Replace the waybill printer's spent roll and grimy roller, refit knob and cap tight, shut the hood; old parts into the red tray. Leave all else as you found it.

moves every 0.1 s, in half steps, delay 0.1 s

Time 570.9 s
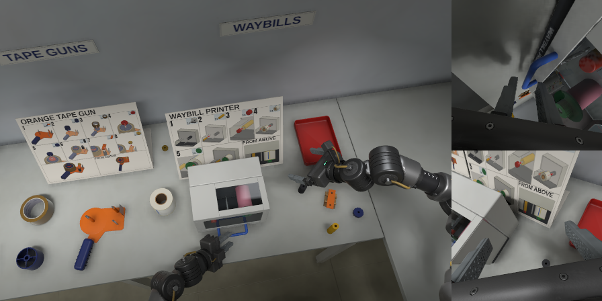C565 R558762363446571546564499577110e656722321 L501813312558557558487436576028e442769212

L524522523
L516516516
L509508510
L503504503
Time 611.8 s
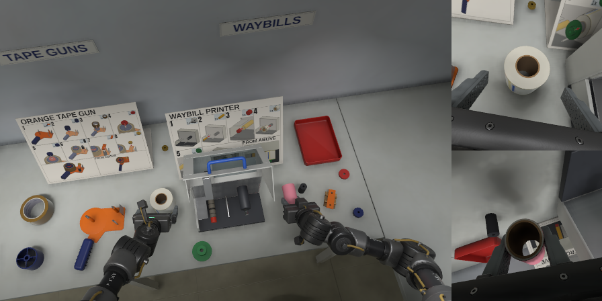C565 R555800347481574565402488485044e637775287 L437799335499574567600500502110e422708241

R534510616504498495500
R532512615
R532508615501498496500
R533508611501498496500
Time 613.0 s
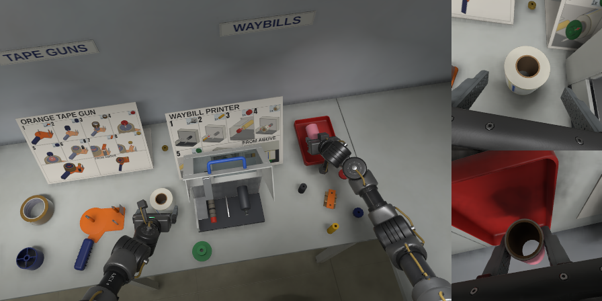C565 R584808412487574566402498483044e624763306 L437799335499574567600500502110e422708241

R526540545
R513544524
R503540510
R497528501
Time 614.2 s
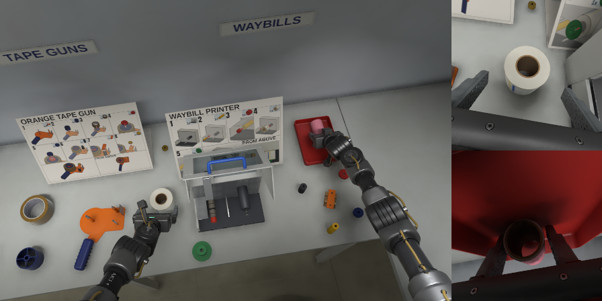C565 R591821422489574566401500483056e615752316 L437799335499574567600500502110e422708241

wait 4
R501492498 L500506506
R499482496 L500514513
R502466494 L500526523
R503450491 L500534536
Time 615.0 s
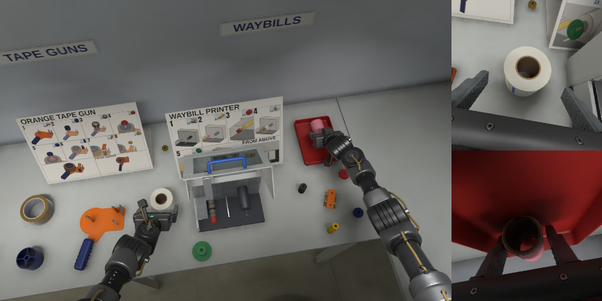C565 R590818421489574566402500483056e616753315 L437801337499574567600500502110e423709242

R505436487 L498544542
R504428482e543514485 L499546544
R504430482 L499542538
R502440484 L500532532
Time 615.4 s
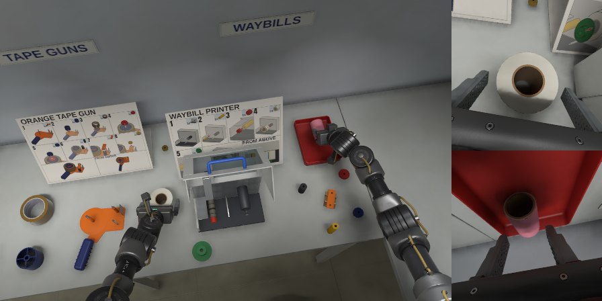C565 R591805419489574566401500483056e624757311 L437809345499575567600500502110e430717248

R500458487 L498522518
R501474492 L499512510
R501488496
hold
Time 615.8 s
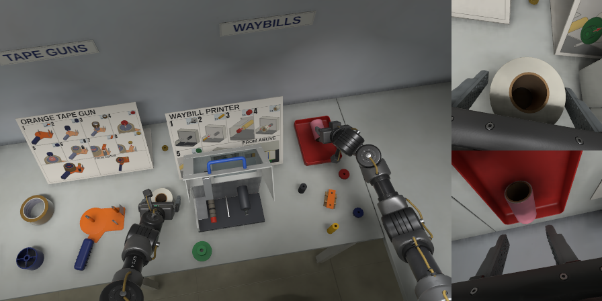C565 R591798416489574566401500483056e628758310 L436814349499574567600500502110e436723252

hold
R500498500 L500500500500500500460
L500500500500500500460
L500500500500500500460
hold
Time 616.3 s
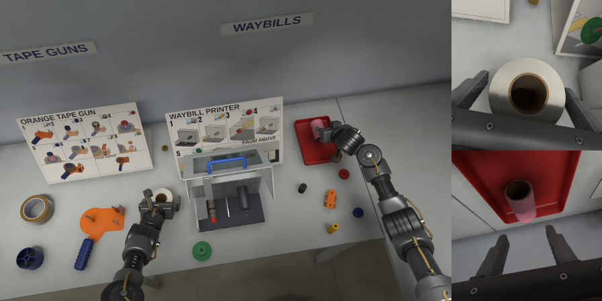C565 R592797416489574566401500483056e628758310 L436814349499574567600500502110e436723252

hold
L500500500500500500460
L500500500500500500460
L501500498500500500490
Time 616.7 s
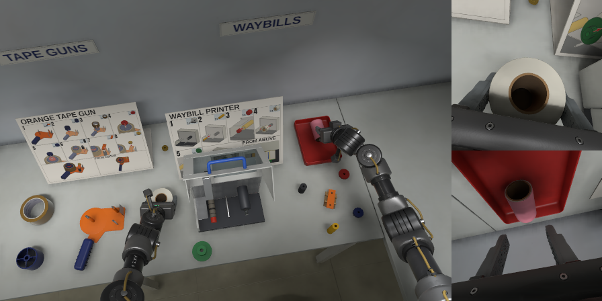C565 R592797416489574566401500483056e628758310 L436814349499574567600500502083e437723253

L501500498500500500490
L500500500500500500490
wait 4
L501492498
L502480494499496496500
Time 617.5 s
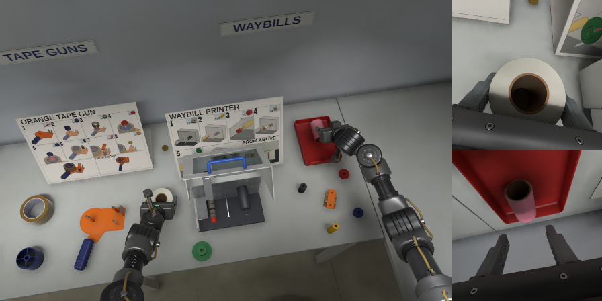C565 R592797416489574566401500483056e628758310 L436814349499574567600500502083e436723252

L509462486500486487500
L522448474499472474500
L537436456498454457500
L550432443497440442500e445472445
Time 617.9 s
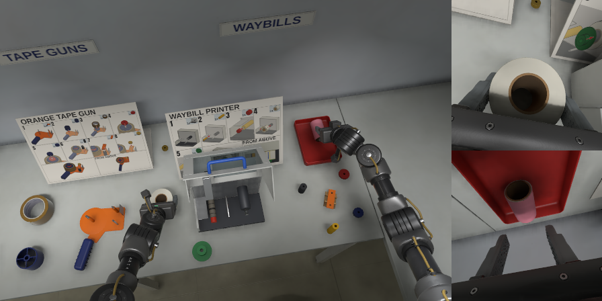C565 R592797416489574566401500483056e628758310 L438808346499575566599491512083e431718249

L562432437500432432500e448482442
L574436435501428426500e458494445
L581444437503426425500e469510451
L586450441503426425500e479520459
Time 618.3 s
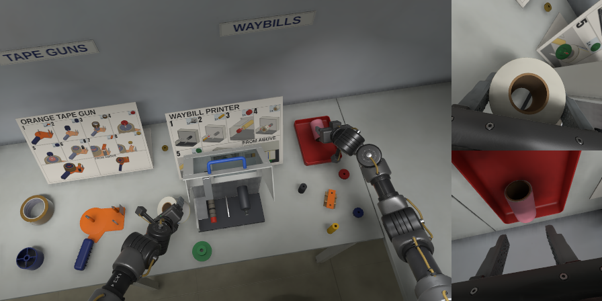C565 R591797416489574566401500483056e628758310 L450795334502575566571452552083e421715238

L592464443503424425500e494532475
L597476447504424427500e505542487
L600494450504422429500e518556502
L603506455504422429500e533568514
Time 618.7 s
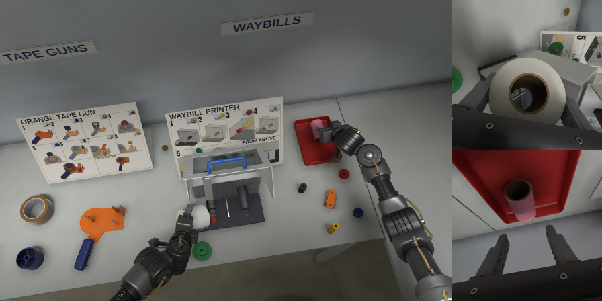C565 R592797416489574566401500483056e628758310 L468787322504571570504430571083e419720232

L602520462506422430500e549578524
L603528466507420432500e567592528
L604536475507420432500
L607536485507420431500
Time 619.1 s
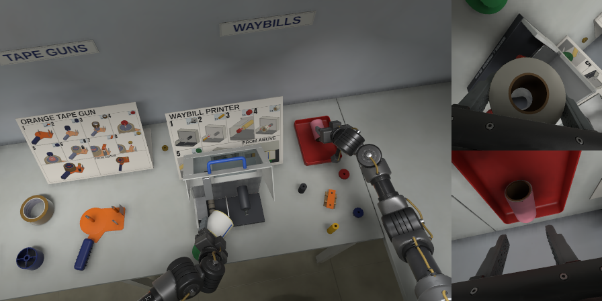C565 R592797416489574566401500483056e628758310 L488791314498568573436443552083e428736236

L604534494509424433500
L597528502509430438500
L576518512510444448500
L557512518508460460500
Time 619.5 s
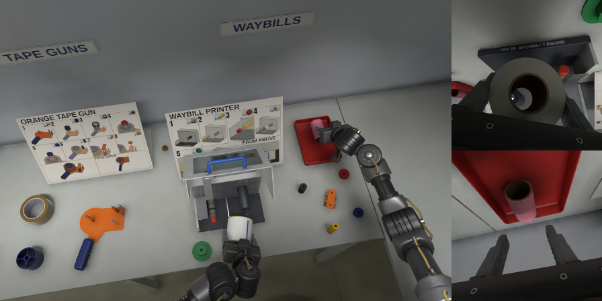C565 R592797416489574566401500483056e628758310 L509798313489567573402481504083e447757238

L530504517505478479500
L513502511501492490500
L502496505501498496500
hold
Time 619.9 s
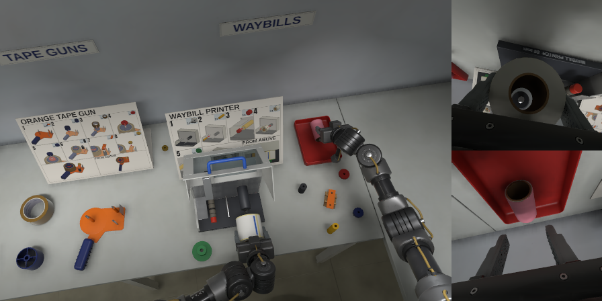C565 R592797416489574566401500483056e628758310 L517800316488567573401499484083e454758243

L501498498502500501500
hold
hold
hold
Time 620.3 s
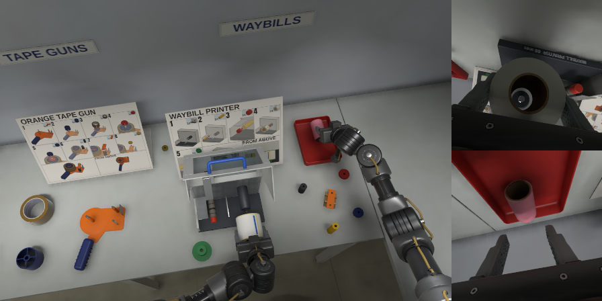C565 R592797416489574566401500483056e628758310 L517800316488567573401500483083e454757243

L499498502
L500498506
L499498515
L497498520
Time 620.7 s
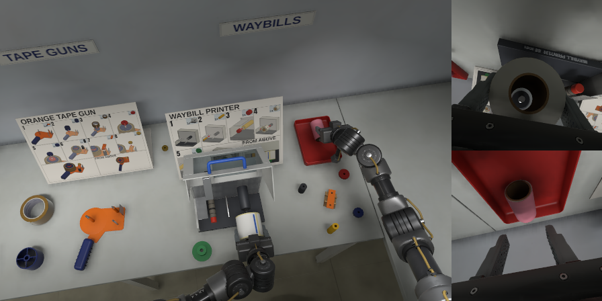C565 R592797416489574566401500483056e628758310 L517800317488567573401500483083e454757243

L493500525
L493500525
L495498521
L498496516
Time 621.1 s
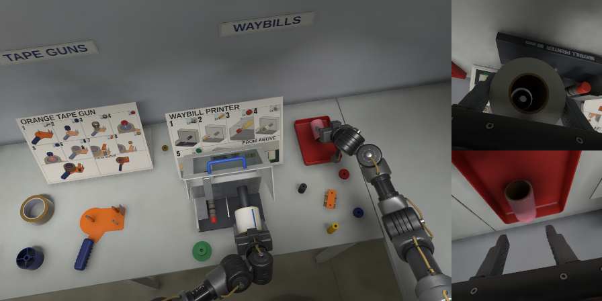C565 R592797416489574566401500483056e628758310 L516800322488567573401500483083e455757245

L499498510
L500498506
hold
hold
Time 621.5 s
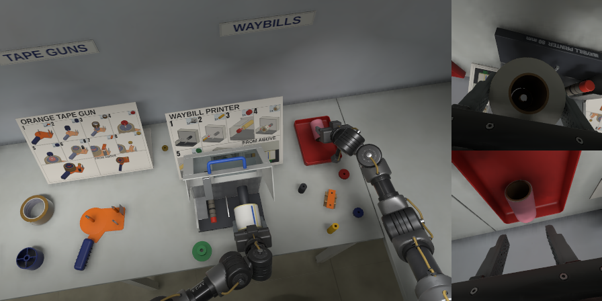C565 R592797416489574566401500483056e628758310 L515800325488567573401500483083e456756245

hold
L499498508e500490511
L498498518e504488514
L494498536e507490515
L494500549
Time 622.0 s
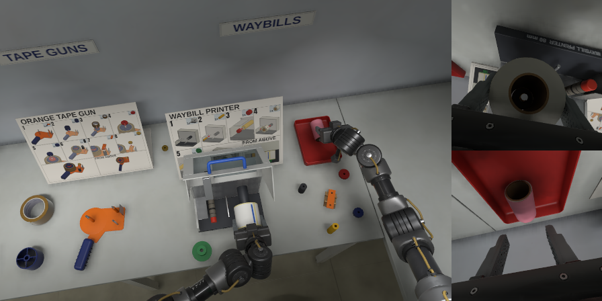C565 R592797416489574566401500483056e628758310 L515800326488567573401500484083e456755247

L491498556
L491498556
L494498549
L495498539
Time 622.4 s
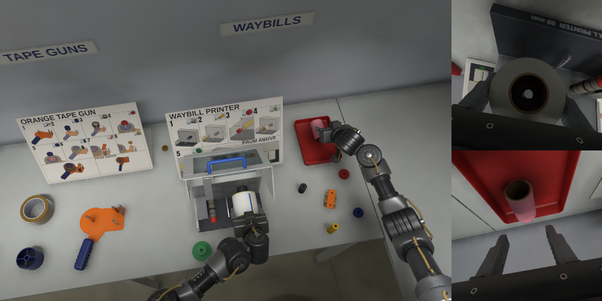C565 R592797416489574566401500483056e628758310 L513800337488567573401500483083e459753251

L498498523
L500500513
L500498506
L501500503500500500517
